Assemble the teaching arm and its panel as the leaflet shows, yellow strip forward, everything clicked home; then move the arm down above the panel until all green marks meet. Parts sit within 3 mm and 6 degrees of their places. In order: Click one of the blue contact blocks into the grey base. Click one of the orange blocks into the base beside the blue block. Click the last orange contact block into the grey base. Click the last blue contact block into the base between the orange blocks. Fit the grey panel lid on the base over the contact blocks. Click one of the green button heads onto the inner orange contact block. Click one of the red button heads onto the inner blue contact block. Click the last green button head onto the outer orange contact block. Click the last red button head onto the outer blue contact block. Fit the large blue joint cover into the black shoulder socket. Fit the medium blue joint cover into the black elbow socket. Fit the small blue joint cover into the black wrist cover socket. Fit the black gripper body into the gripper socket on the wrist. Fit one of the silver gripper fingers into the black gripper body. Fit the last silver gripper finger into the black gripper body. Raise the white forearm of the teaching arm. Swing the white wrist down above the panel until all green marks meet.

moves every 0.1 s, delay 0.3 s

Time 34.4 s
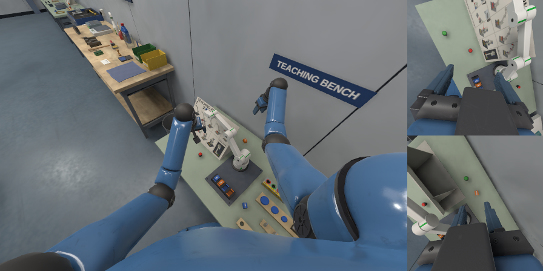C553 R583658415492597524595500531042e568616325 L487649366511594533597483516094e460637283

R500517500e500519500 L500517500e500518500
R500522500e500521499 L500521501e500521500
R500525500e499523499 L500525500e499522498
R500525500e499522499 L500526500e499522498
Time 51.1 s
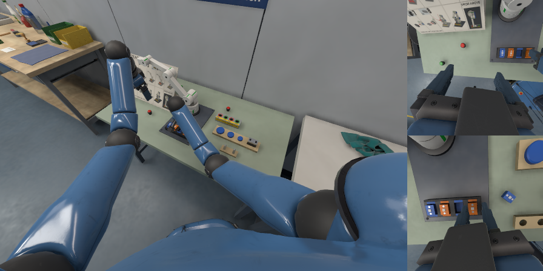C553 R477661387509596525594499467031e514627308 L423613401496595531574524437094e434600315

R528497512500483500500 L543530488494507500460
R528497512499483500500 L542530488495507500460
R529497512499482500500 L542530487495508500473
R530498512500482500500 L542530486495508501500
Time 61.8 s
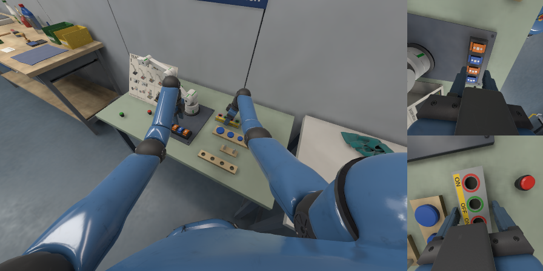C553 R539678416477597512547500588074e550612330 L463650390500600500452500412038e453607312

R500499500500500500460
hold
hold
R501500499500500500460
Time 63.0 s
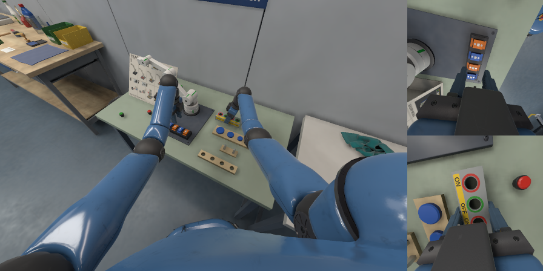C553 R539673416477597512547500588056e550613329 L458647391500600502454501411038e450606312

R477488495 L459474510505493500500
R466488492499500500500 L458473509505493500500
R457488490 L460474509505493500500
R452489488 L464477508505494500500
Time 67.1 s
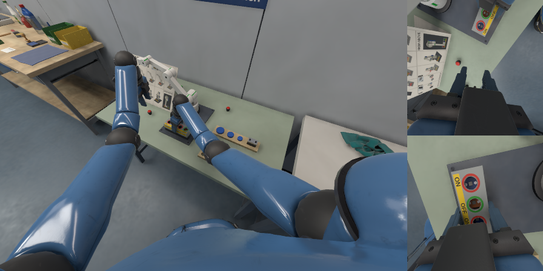C553 R457669393477597512549500587056e511616318 L422624400498598517475516405038e432597317

R500506499
R501502498
R501499498
R501496498
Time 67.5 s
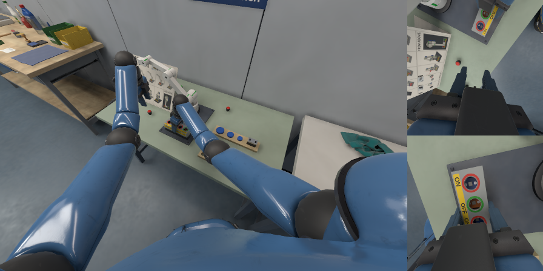C553 R457669393477597512549500587056e511616317 L422625400498599517475516405038e432597317

hold
hold
R501496498500500500510
R501496498500500500509
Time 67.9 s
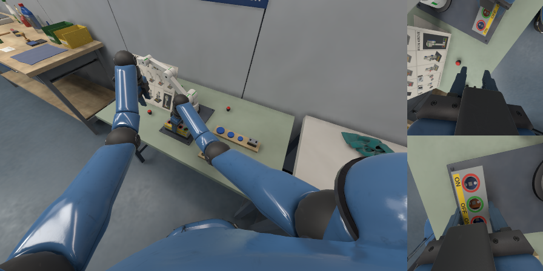C553 R458669392477597512549500587056e512617316 L422625400498599517475516405038e433597316

hold
hold
R500497500
R502490499
R504482498
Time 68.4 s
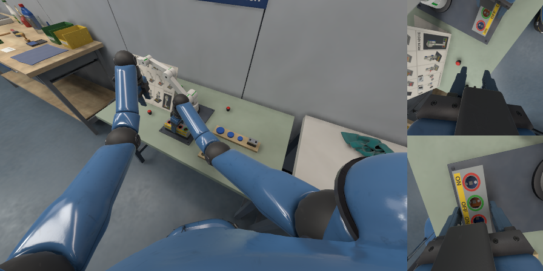C553 R458668392477597513549500587065e512617317 L422624400498599517475516405038e432597317

R506480498
R508482499
R516486502500502501500
R526490507500504501482
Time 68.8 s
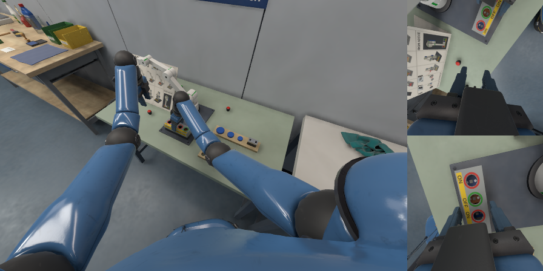C553 R460661392477597513549500587065e513618316 L422625400498599517475516405038e433597316

R537493511500505501500
R544494514501506502500
R549496515501506502500
R551497515501506502500
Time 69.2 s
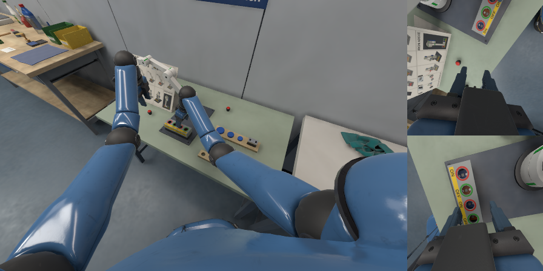C553 R471657395477596514553501585059e518620317 L422625400498599517475516405038e433597317

R551498515501506501500
R551498515501506501500
R551498515501506502500
R552499514501506502500
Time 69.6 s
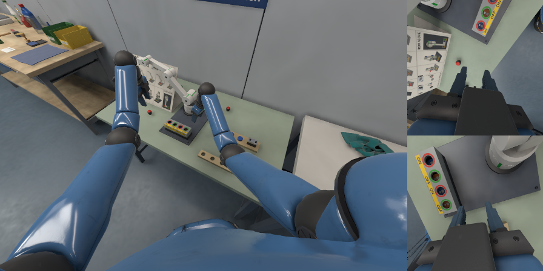C553 R496655402475595518562501578047e529624318 L422625400498599517475516405038e432597317

R552499513501506501500
R552499513502506501500
R552499513502506502500
R552499513501506502500
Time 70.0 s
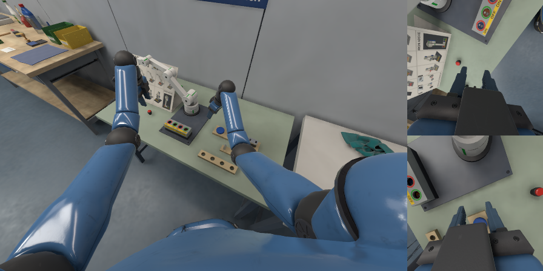C553 R519655409474594522569501572047e541625320 L422625400498599517475516405038e432597316

R552498513502506501500
R552498512502506501500
R552498511502506502500
R551498511502507502500
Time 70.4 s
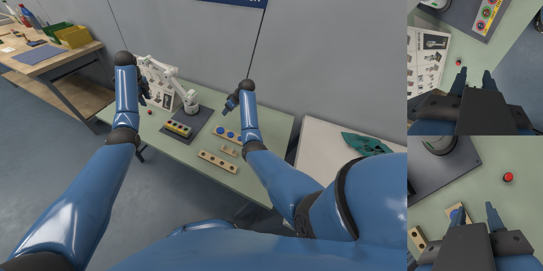C553 R540655414474593527575502567047e552623322 L422625400498599517475516405038e432597316

R549498510502506501500
R544498508502505501500
R533498507502504501500
R523499504501503500500
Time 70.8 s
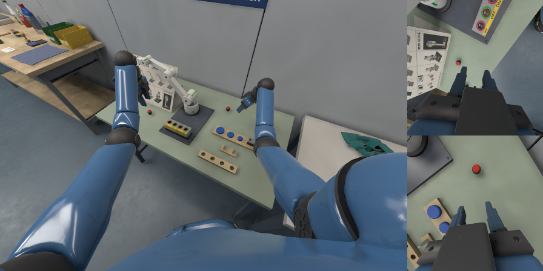C553 R565654419474591532581502559047e563619324 L422625400498599517475516405038e432597317

R512498502
R503499500
hold
hold
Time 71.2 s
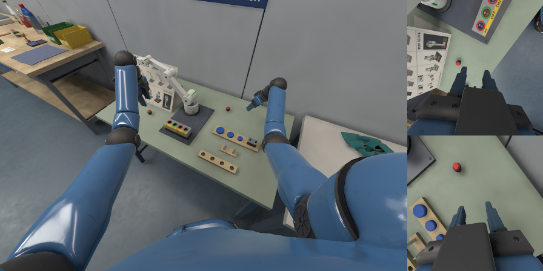C553 R573653421475591534583502556047e568615325 L422625400498599517475516405038e432597317

hold
B502500501
B505501503
B508501505
B510501506
B512502507
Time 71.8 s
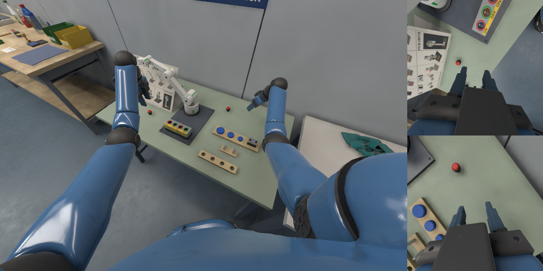C553 R573653421475590534583502556047e568616326 L422624400498599517475516405038e432597317

B514502508
B516502509
B518503511
B521504512
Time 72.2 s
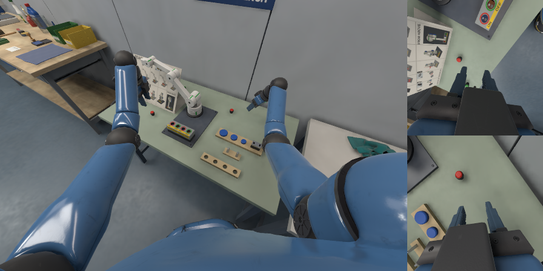C553 R573653421475591534583502556047e569616324 L422625400498599517475516405038e433597316

B523503513
B524503514
B525504516
B527505516
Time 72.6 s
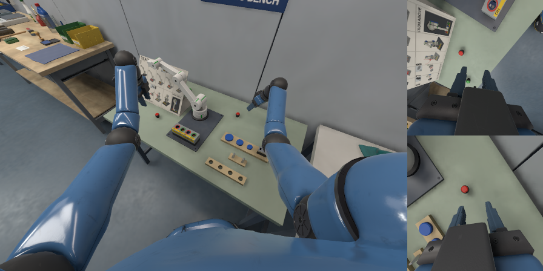C553 R573653421475591534583502556047e568616325 L422624400498599517475516405038e432597317

B528504516
B529504517
B530505518
B531505518
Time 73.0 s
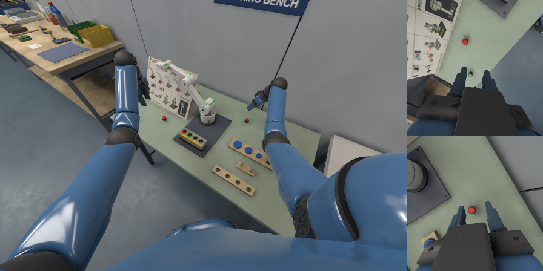C553 R573653421475591534583502556047e569616323 L422625400498599517475516405038e434597316

B531505518
B531505519
B531505519
B530505518
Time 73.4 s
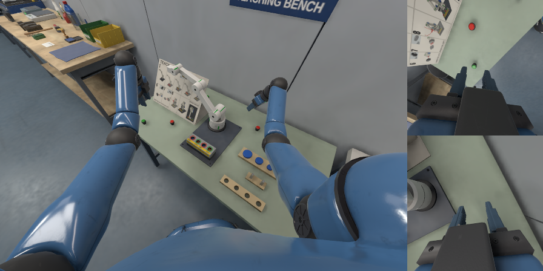C553 R573654421475591534583502556047e568615325 L422625400498599517475516405038e432597316

B530505517
B530504518
B529504518
B528504517
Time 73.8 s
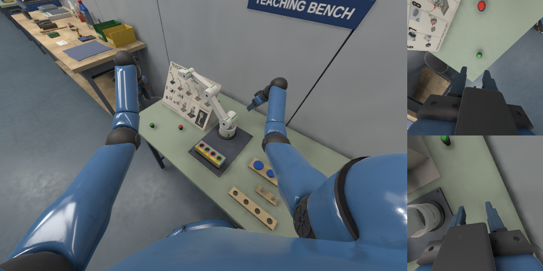C553 R573654421475591534583502556047e568615325 L422625400498599517475516405038e432597316

B527504515
B526504515
B524504514
B523504513
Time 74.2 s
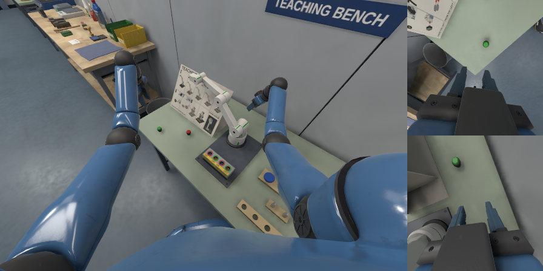C553 R573654421475591534583502556047e569615323 L422625400498599517475516405038e433597315

B521503512
B519503512
B517503510
B514502508
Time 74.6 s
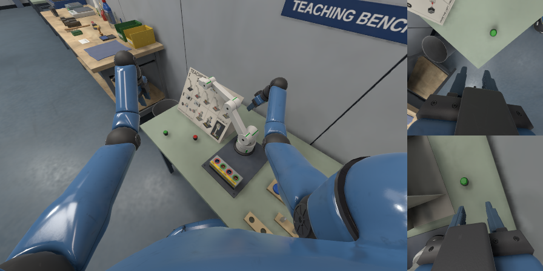C553 R573654421475591534583502556047e568615325 L422625400498599517475516405038e433597316

B512501507
B510501507
B508501505
B505501503
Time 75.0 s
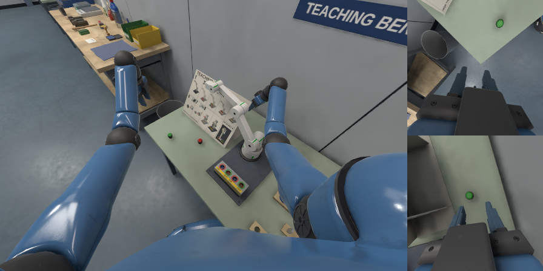C553 R573654421475591534583502556047e569615324 L422625400498599517475516405038e433597316

hold
hold
hold
hold
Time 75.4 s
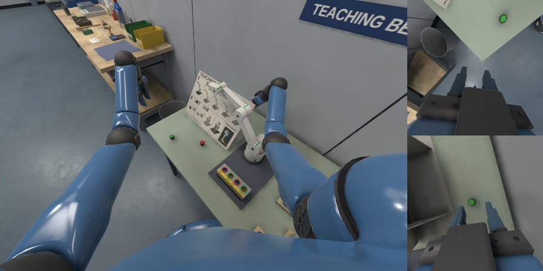C553 R573654421475591534583502556047e568615325 L422625400498599517475516405038e433597316

hold
hold
hold
hold
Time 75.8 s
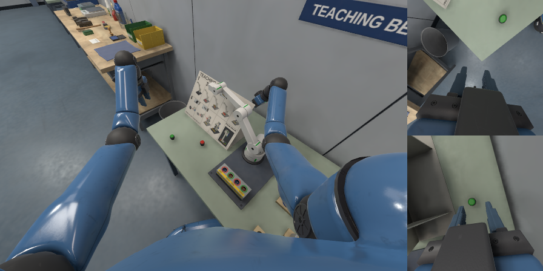C553 R573654421475591534583502556047e568615325 L422625400498599517475516405038e432597317

hold
R498507499501498501500
R495516499503496501500
R493523499504495502500
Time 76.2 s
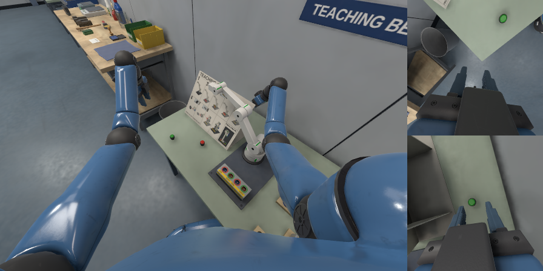C553 R573654421475590534583502556047e568616325 L422625400498599517475516405038e432597317

R492526499504495502500
R493523499504495502500
R494516500503496501500
R497508500502498501500
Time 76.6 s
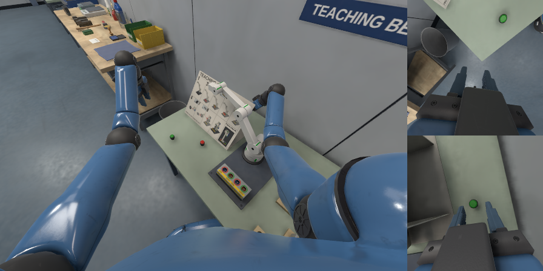C553 R570665420469588537578501562047e567619322 L422625400498599517475516405038e432597316

hold
hold
hold
hold
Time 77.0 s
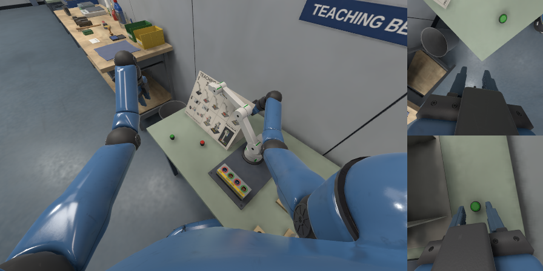C553 R569668421467586538576500565047e567621321 L422625400498599517475516405038e432597316

hold
R499499500
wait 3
R498506502
R497511503500500499500
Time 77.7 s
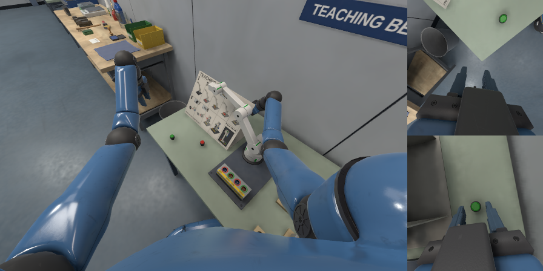C553 R569668421467586538576500565047e567621321 L422625400498599517475516405038e432597317

R496512504
R496510504
R496509504
R497508504
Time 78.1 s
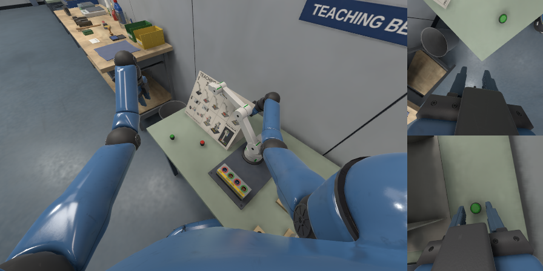C553 R567672422468587538576500565047e567620322 L422625400498599517475516405038e432597316

R498505502
hold
hold
hold
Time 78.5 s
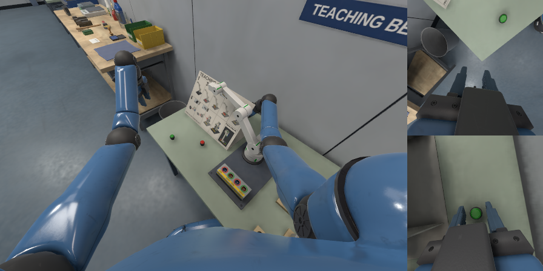C553 R566675424468587538576500565047e566618324 L422625400498599517475516405038e432597316

R501499499500500500460
R500499499500500500460
R500500500500500500460
hold
R500499500500500500467
hold
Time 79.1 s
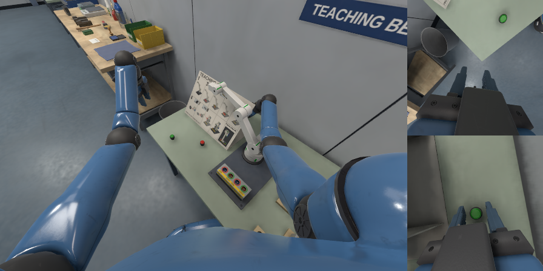C553 R566675424468587538576500565033e566618324 L422625400498599517475516405038e432597317

R500495500
R500486500
R500474500
R498464500501499501500
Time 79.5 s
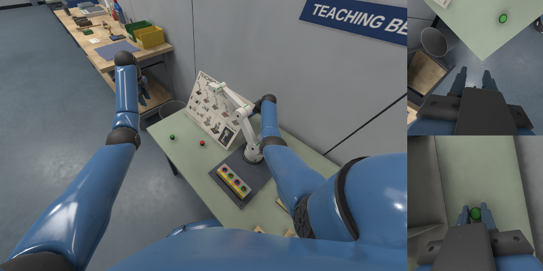C553 R566675424468587538576500565027e566618324 L422625400498599517475516405038e432597316

R495457502502498502500
R491452504502497502500
R486450504502496502500
R483450504502497502500
